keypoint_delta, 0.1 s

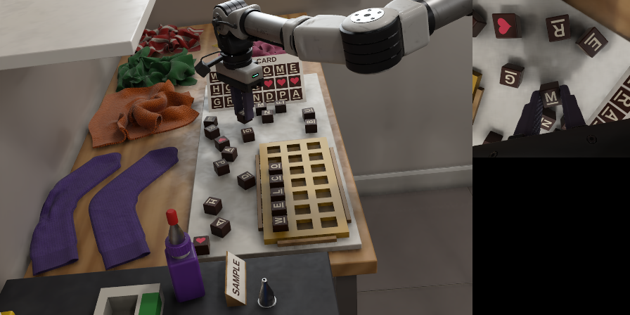R -60 620 1161, -1 100 0, -64 0 77, 25. Camera 671, -7 54 84, 99 12 0

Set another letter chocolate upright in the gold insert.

R516482452490500499508500501
